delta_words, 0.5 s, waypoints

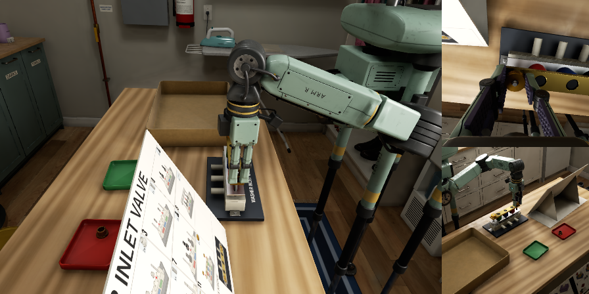R 52 381 522, -1 100 0, -15 0 99, 27. Base. Camera 1383, 2 52 85, 100 -4 0

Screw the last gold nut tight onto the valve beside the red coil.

R open 13 B500500500
